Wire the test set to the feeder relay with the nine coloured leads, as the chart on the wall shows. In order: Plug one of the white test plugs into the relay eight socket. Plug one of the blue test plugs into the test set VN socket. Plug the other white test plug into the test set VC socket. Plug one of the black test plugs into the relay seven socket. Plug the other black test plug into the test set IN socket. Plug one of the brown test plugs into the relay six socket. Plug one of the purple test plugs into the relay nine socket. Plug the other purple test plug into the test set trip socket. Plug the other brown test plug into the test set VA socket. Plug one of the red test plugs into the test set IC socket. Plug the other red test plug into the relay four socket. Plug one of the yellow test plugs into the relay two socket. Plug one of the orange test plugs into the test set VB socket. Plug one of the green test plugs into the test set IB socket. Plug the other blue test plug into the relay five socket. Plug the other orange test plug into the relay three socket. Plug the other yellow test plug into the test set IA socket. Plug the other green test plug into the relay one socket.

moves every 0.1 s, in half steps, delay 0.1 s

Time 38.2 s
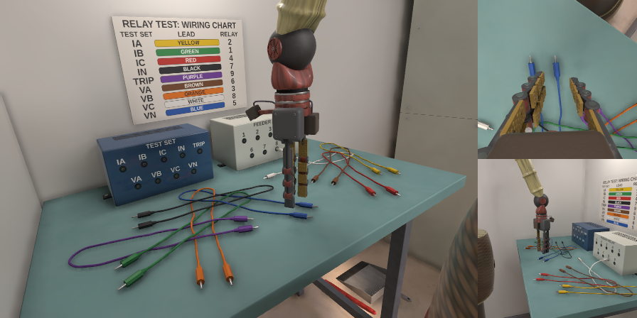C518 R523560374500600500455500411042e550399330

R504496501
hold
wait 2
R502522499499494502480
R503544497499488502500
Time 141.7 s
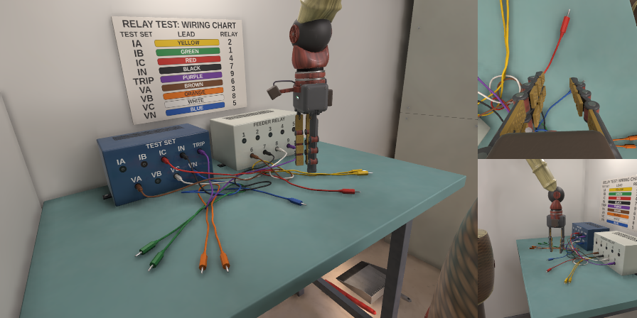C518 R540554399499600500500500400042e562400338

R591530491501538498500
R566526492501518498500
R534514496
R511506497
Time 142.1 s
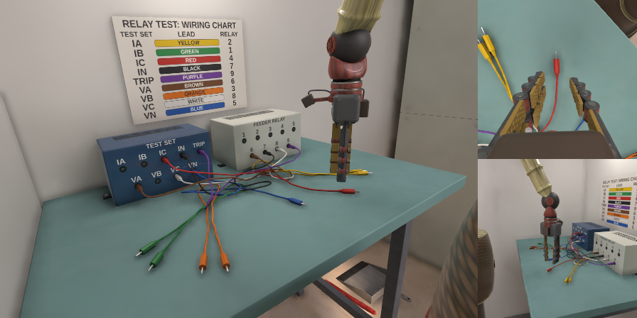C518 R558560398499600500470500404042e570402341

hold
hold
R501496496500500500500
hold
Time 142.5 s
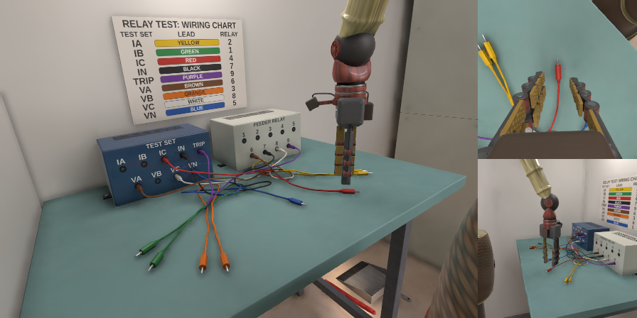C518 R559561398500600500471500404042e570403341

hold
hold
hold
R499498498
R497498495
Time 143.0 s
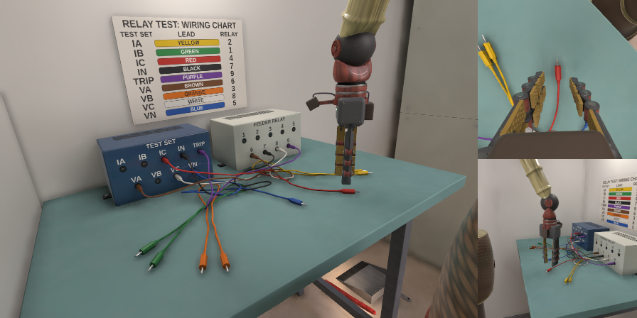C518 R560561397500600500470500404042e570403341

R497496495
hold
R499496498
hold
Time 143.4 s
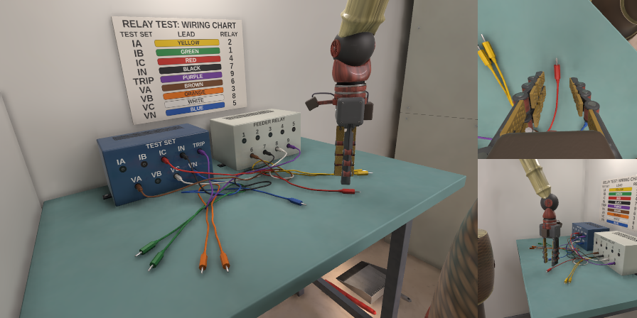C518 R559561397500600500471500404042e570403341

R501498498500500500480
R499514498
R498536499500498500500
R496544499
R498534499
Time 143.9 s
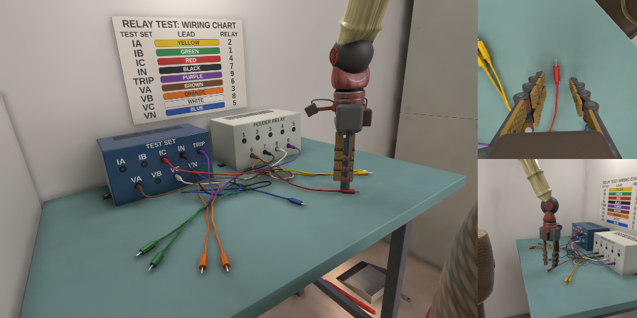C518 R559566397500600499471499404038e570405344

R498518499
R501512496
hold
R501502496
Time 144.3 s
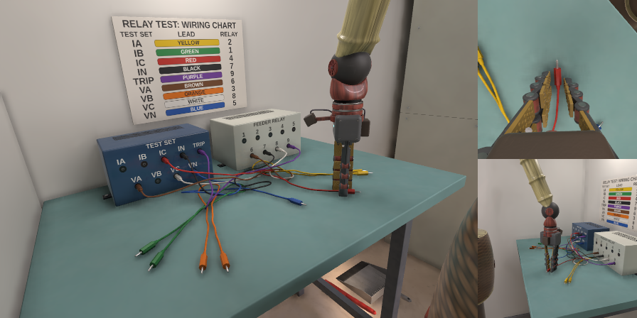C518 R558570398500600500471500404021e569409347

hold
R501502496500500500490
R501502496500500500490
R501502496500500500490
hold
R501502498500500500480
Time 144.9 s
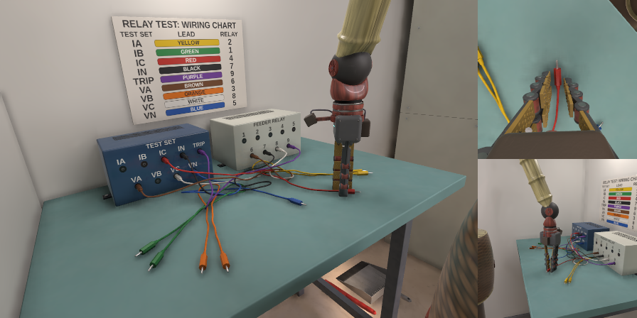C518 R558570397500600500471500404020e569409347

hold
hold
hold
hold
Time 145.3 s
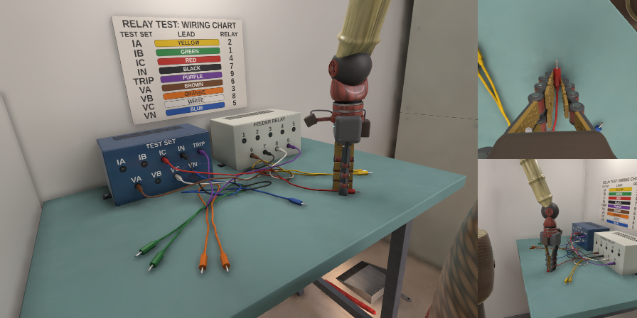C518 R559571397500600500471500404011e569409347

hold
hold
hold
R500474500500496500500
R498446508500490500500
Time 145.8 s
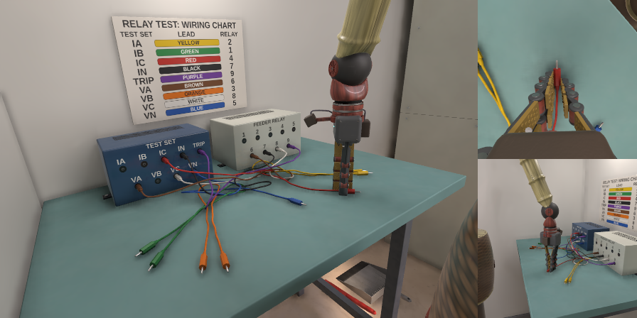C518 R559571397500600500471500404010e569409347

R495422526500466500500
R494422540500440500500
R490432553500422500500
R489448557500418500500
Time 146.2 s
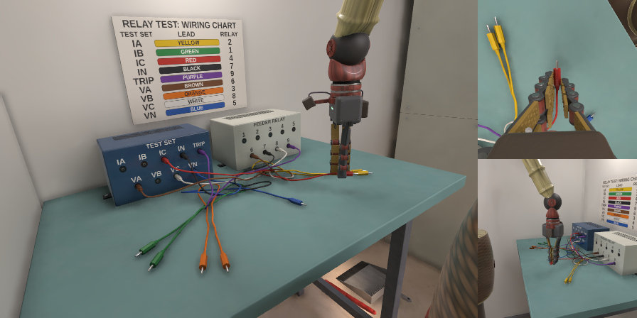C518 R558559402500600500493500400010e570403342

R489460559500416500500
R489464559499416502500
R488468561499416502500
R488472561500416500500
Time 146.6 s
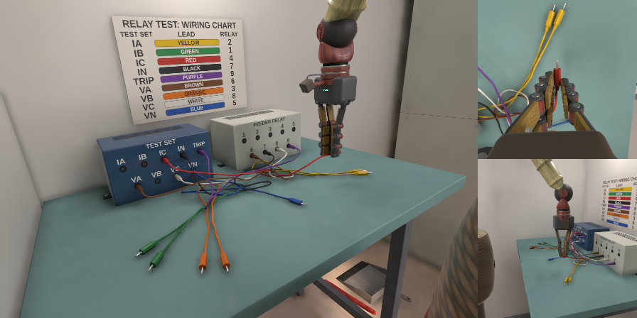C518 R556550414500600500548500412010e570402344

R485476564502416501500
R483480564502416501500
R481484565502416501500
R481488565500416500500
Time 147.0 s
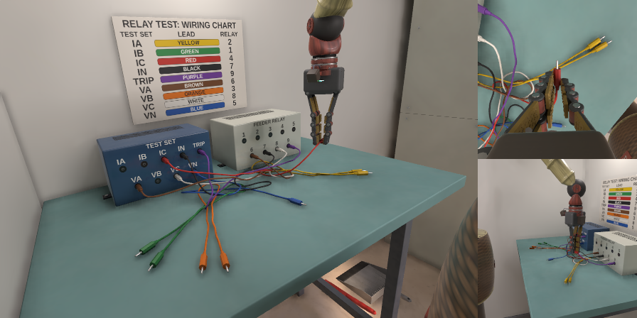C518 R553546427499600499588500453010e569406350

R479490565502416501500
R477494564502416501500
R473496565502416501500
R470502569500420500500
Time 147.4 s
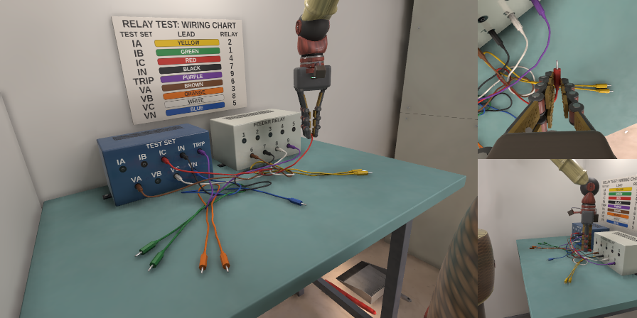C518 R549545441500600499600500509010e566412358

R467508570502438501500
R466514568502458501500
R472512553502478501500
R479508534
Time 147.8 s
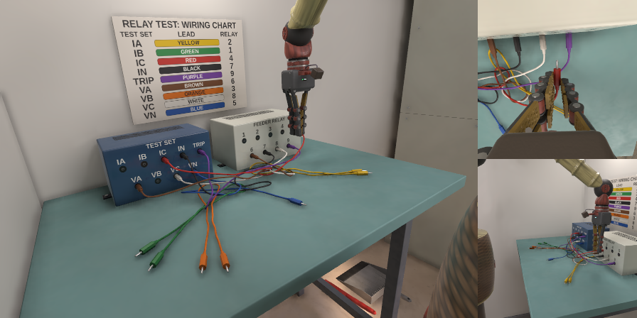C518 R543547455500600498586500551010e563422367

R490500514
hold
hold
hold
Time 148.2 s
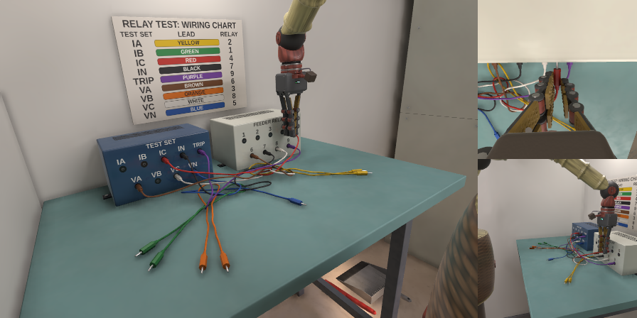C518 R540548460500600499584500554010e561427370

hold
R498500501
R494500507
R492498508
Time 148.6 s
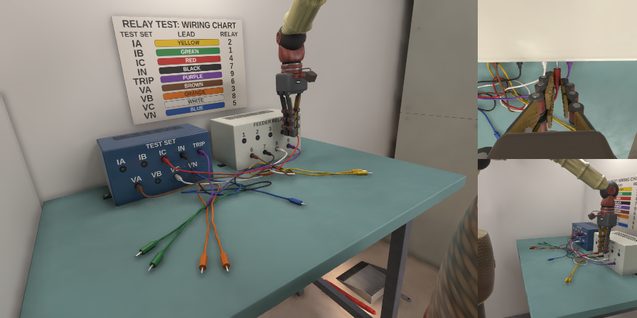C518 R540549461500600499584500554010e561427370

R492494508
R494494507
R494494507
R493494511504500501500
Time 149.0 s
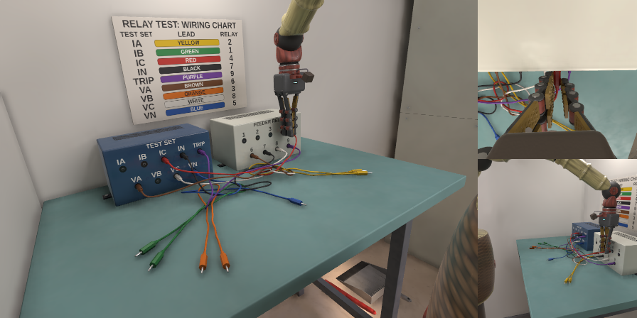C518 R539549463500600499584500554010e561429372

R490494514
R487492517506500502500
R490492516
R487492517506500502500
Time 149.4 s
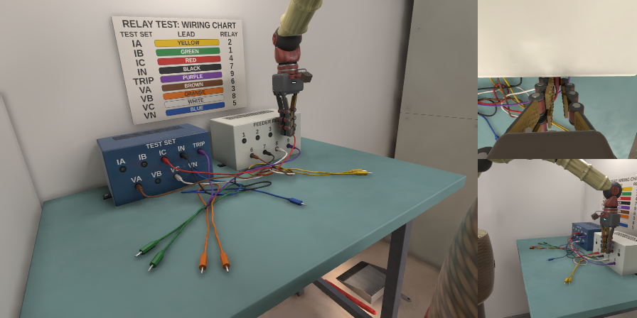C518 R538549464501600499584500554010e560431373

R487490519508500502500
hold
hold
R497492505501500502500
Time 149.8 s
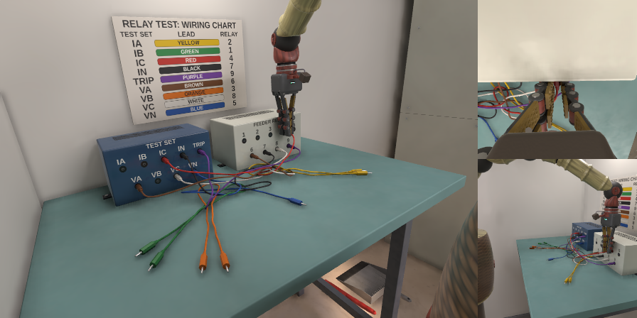C518 R538549465501600500584499554010e559432373

R501494498500498500500
R502496494500498500500
R502496492500500500500
R503496490
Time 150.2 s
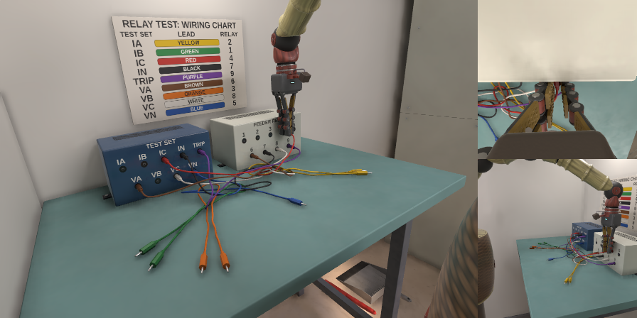C518 R538549465501600499584500555010e560432373

hold
hold
R502494494500500500500
hold
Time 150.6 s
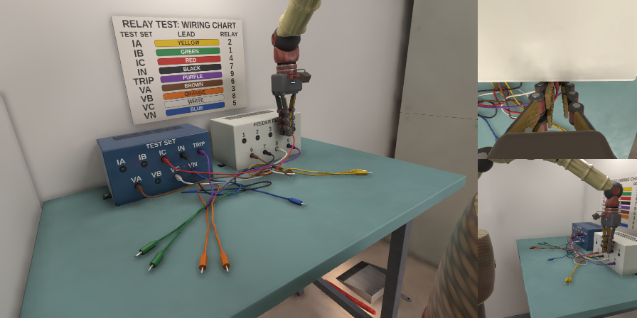C518 R538549465500600499584500554010e560431373

hold
hold
R502494494500500500511
hold
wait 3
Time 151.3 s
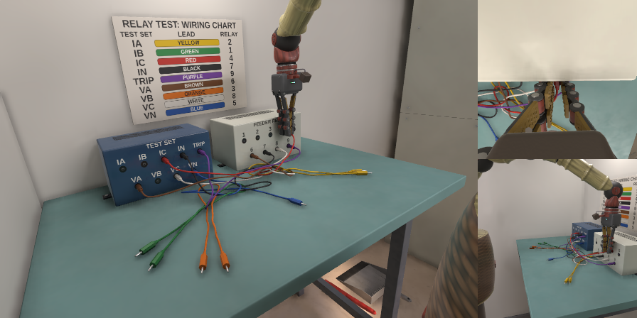C518 R538549465500600499584500554014e560430373

hold
R499498498
R505480487
R517460473500502500520
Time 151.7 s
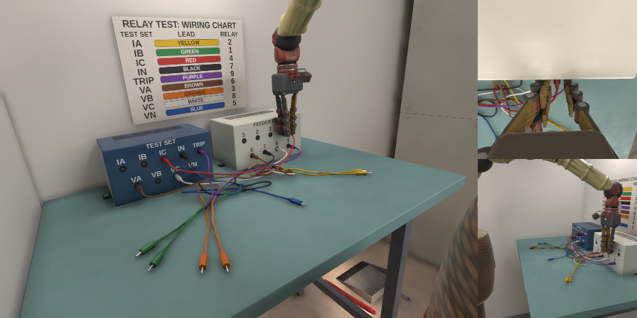C518 R538549465500600499584500554022e560431373

R532444457500522500500
R541444445500548500500
R543454447500568500500
R539470452500576500500
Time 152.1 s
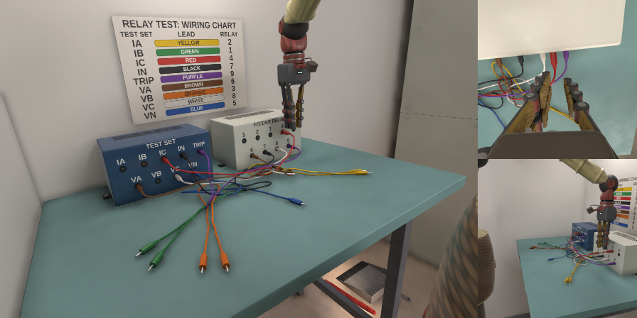C518 R543540458500600499591500541022e563420366

R536482458498580499500
R536488458498580499500
R539490461501580498500
R542494457501578498500
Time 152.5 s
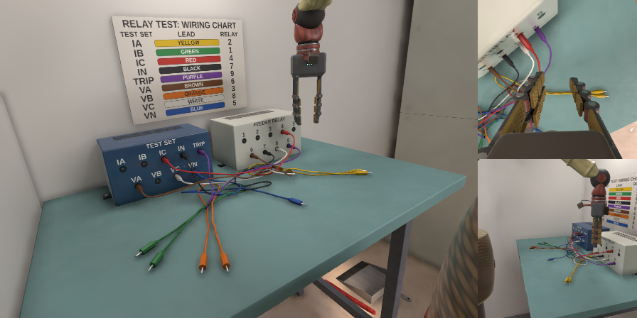C518 R551536449499600499599500489042e568412360

R540498457500578500500
R540500457500580500500
R542504459498580499500
R539508461498580499500
